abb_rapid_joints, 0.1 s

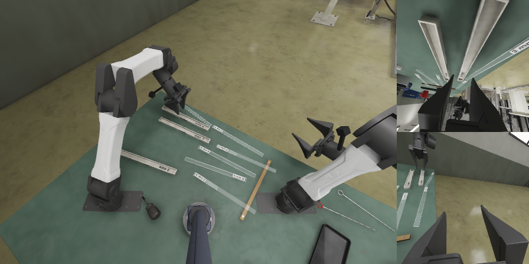R joints -62 9 138 61 14 35, 292 -374 932, 81 54 -21, 58 -69 44, 75. L joints 20 45 59 85 53 -104, 444 92 858, -32 -52 -79, 86 -51 -1, 38. Camera -88 1 1435, 58 1 -82, 1 -100 0
T_ROB_R: MoveAbsJ [-62.4,8.7,137.7,60.7,13.6,35.2], vmax, fine, tool0;
T_ROB_R: g_MoveTo 75.0;
T_ROB_L: MoveAbsJ [19.5,44.7,59.2,85.3,53.3,-104.3], vmax, fine, tool0;
T_ROB_L: g_MoveTo 38.3;

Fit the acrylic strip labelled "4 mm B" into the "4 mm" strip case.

T_ROB_L: MoveAbsJ [20.1,43.5,60.8,84.1,53.3,-103.2], vmax, fine, tool0;
